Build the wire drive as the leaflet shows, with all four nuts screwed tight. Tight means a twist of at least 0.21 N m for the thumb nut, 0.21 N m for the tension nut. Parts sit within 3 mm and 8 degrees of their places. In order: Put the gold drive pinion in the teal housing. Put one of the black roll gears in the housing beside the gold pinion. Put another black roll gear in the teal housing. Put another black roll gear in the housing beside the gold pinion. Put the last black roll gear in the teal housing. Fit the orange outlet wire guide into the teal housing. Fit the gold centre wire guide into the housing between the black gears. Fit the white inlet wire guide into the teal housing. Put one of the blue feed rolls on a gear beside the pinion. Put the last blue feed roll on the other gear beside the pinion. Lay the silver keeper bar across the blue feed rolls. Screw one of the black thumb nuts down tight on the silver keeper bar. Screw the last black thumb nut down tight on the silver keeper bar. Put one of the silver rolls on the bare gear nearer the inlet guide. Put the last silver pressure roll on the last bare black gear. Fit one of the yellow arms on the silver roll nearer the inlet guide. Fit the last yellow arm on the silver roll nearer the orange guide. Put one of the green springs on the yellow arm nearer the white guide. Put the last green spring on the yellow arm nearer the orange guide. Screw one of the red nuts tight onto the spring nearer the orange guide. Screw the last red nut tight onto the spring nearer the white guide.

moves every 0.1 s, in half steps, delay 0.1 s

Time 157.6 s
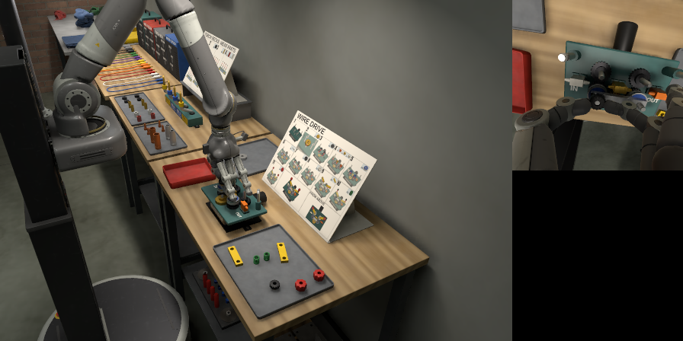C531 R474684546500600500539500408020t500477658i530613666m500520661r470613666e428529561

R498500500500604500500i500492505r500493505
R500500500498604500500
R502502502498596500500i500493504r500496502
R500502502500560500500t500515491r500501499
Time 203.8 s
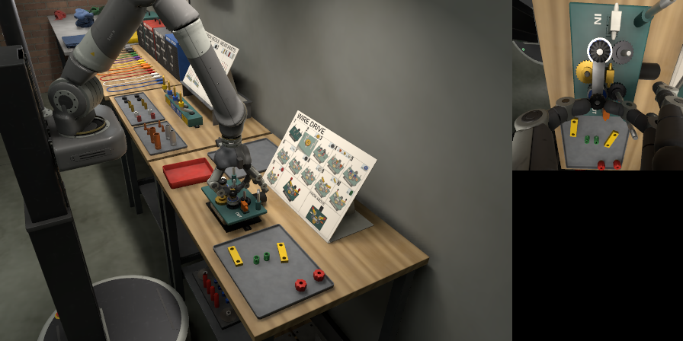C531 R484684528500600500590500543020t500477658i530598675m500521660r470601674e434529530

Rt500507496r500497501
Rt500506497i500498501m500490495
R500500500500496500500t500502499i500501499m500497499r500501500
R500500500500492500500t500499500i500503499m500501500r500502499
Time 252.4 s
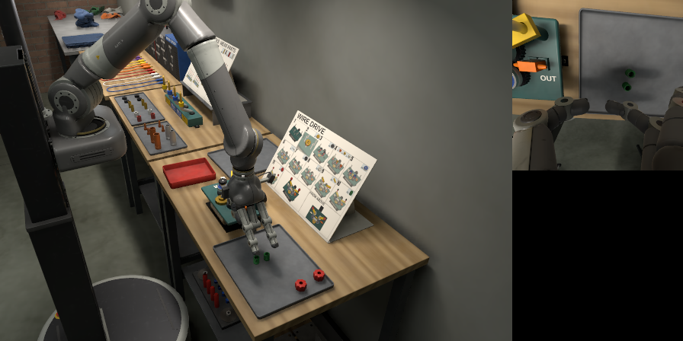C531 R496692488501600499562499422024t500475658i530622659m500522660r470625657e447545520

R538532442500444498500
R526530464498464498500
R513518485498484498500
hold
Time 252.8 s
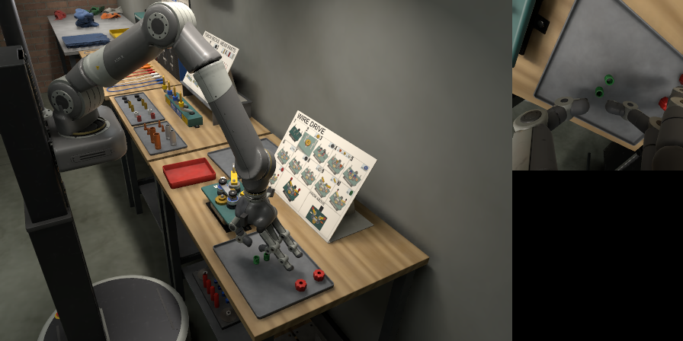C531 R503699477501600500587499451024t500475658i530622659m500522660r470625657e450553511

R500498500
R500498500500500500500
hold
hold
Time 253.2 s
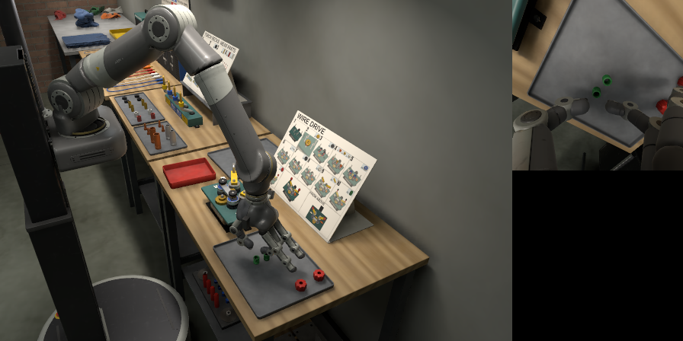C531 R503699477501600500587499451024t500475658i530622659m500522660r470625657e450552511

hold
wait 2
R498498500
hold
hold
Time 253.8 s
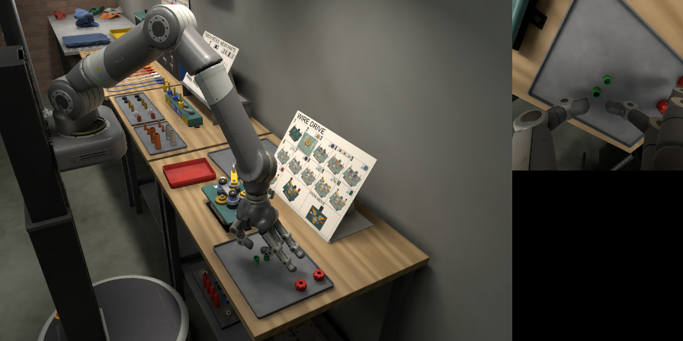C531 R503698477501600499587499451024t500475658i530622659m500522660r470625657e450552511

hold
R500518502
R498536504
R500540502
R500530500
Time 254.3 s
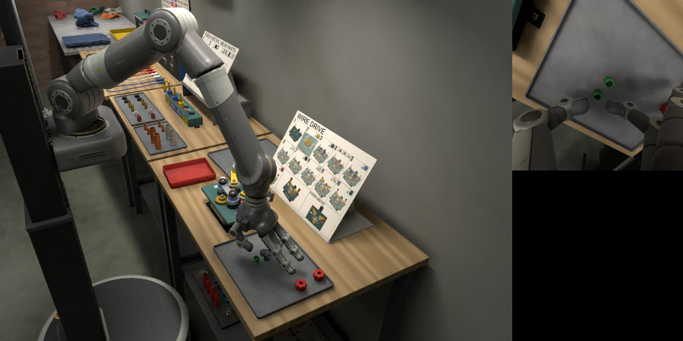C531 R503703477501600500587499451024t500475658i530622659m500522660r470625657e452556510

R498516500
hold
hold
hold
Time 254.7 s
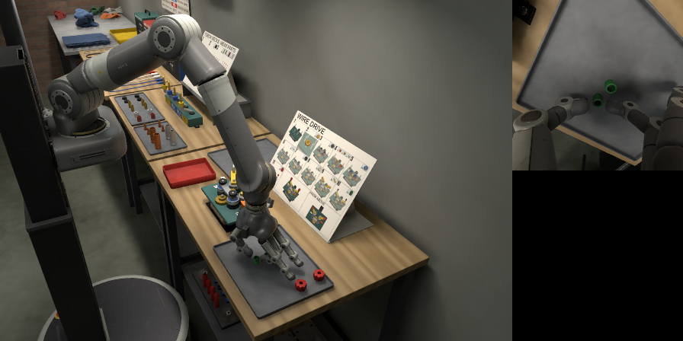C531 R503707477501600500587499451024t500475658i530622659m500522660r470625657e453558509

Rt500506500i500503497m500495500
hold
Rm500495500
Rt500504499i500503497m500495499
Rm500495500
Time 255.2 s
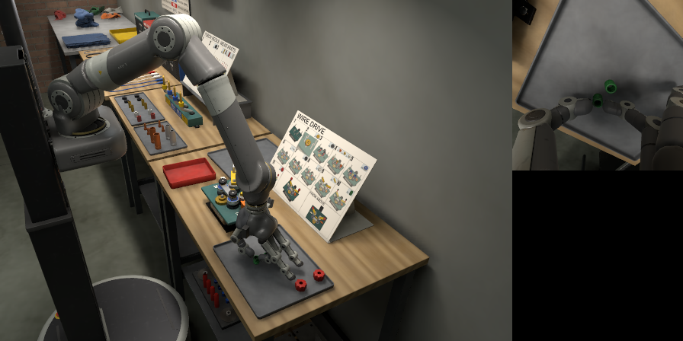C531 R503707477501600499587499451013t500481658i530621660m500517660r470625657e453558509

Rt500503499m500495500
Rt500500499m500498499
Rt500502497i500501499m500495496r500497502
R500500500t500503497i500498502m500494496r500494505
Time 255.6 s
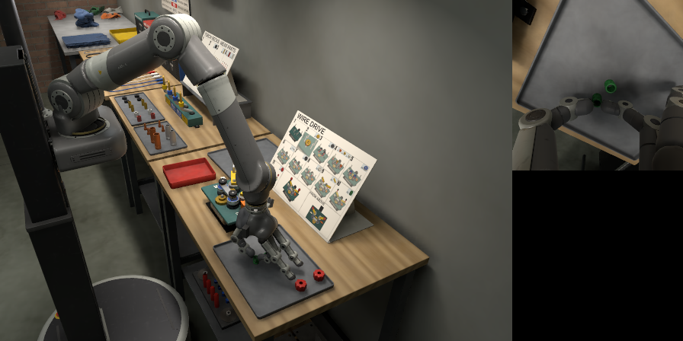C531 R503706477501600499587499451011t500481658i530621661m500515660r470624658e453557509

R500496500t500505497i500496503m500492496r500493506
R500494500t500506498i500496503r500492506
R500492500t500506497i500495503m500491496r500492506
R497482510t500507497i500493505m500490496r500492506
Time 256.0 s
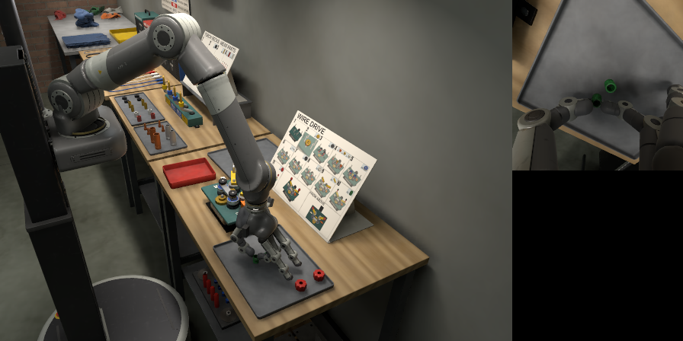C531 R503705477501600500587499451010t500481658i530615665m500515660r470614665e452557509

R494466528t500507496i500492505m500489495r500492505
R488450557t500508496i500492505m500489494r500492505
R480442587500498500500i500492505m500488494r500493504
R475440607500496500500i500492505r500493504
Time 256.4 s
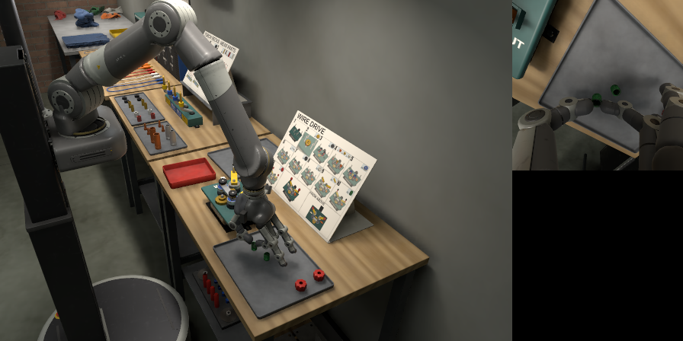C531 R500696489502600499587498452010t500481658i530606671m500514660r470605671e448547518

R473440612500496502500i500492504r500493504
R474442615
R474444615500498502500
R472446616500496502500i500496501m500488493r500497501
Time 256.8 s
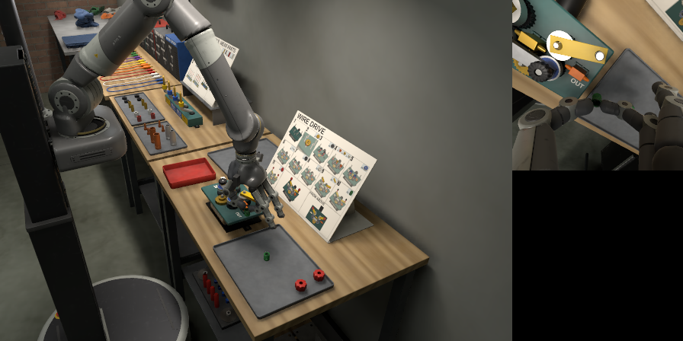C531 R494683514502600499588498453010t500481658i530598675m500514660r470599675e438534534

R472448618
R472454618502498502500
R474462621502496502500r500498501
R474470621500496502500
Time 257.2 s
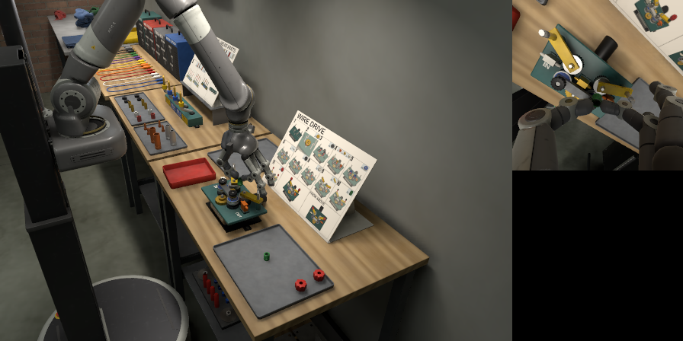C531 R488672540502600499590498456010t500481658i530594676m500514660r470596676e427525548

R472480622
R475492607500498500500
R481504577
R489506545502498502500
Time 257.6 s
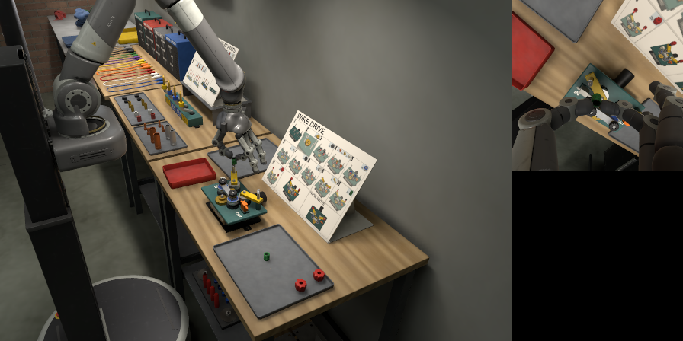C531 R483670563502600498590498457010t500481658i530594676m500514660r470595676e421524558

R497504518
hold
hold
hold
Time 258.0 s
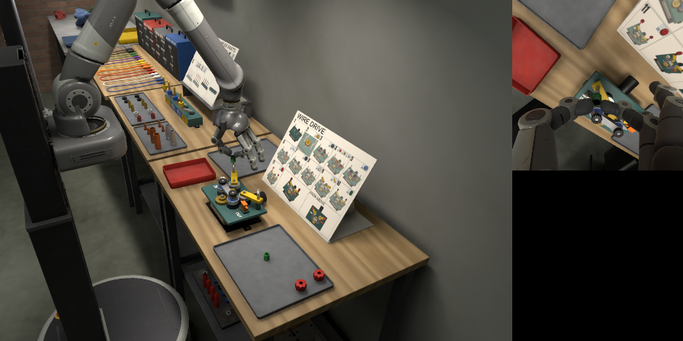C531 R482671565501600499590499457010t500481658i530594676m500514660r470595676e421524559

R500504500
R500510498
R500512498
R502514500
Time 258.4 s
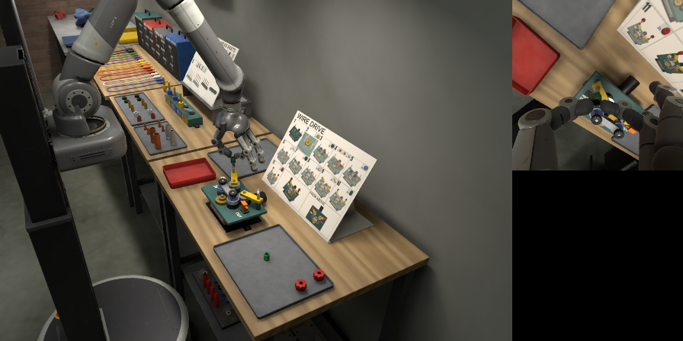C531 R482673565501600499590499457010t500481658i530594676m500514660r470595676e422525559

R500526500
R500536500
R500540498
R498536498
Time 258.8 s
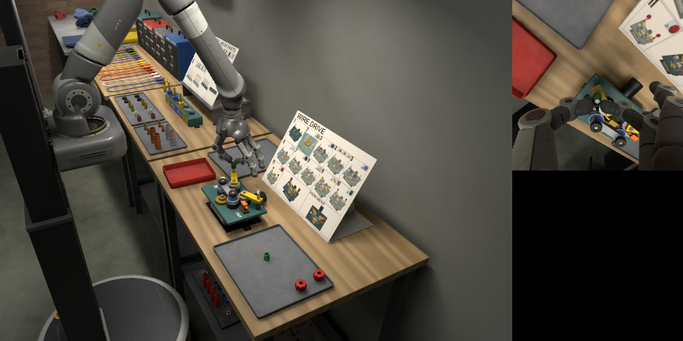C531 R483680565501600499591499457010t500481658i530594676m500514660r470595676e427528560

R498520500
hold
hold
Rt500504498m500494497
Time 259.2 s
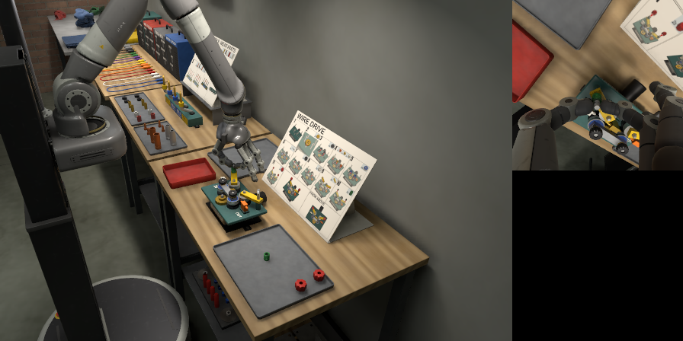C531 R483682565501600499590499457010t500481658i530594676m500514660r470595676e429530561

R498500500t500499500m500499500
Rt500498500m500501500
R500494498t500497500m500503500
R503480488t500495500m500505500
R510466471t500495500i500509496m500507500r500508496
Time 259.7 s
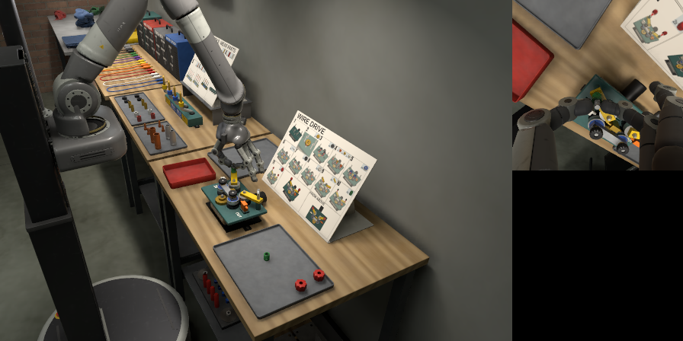C531 R483681565501600499591499458013t500479658i530594676m500516660r470595676e428529560

R522472433500496500500i500519490r500517491
R535484400500494500500i500518490r500519489
R540494382500494500500i500516490r500516489
R542500376500494500500i500513491r500511491
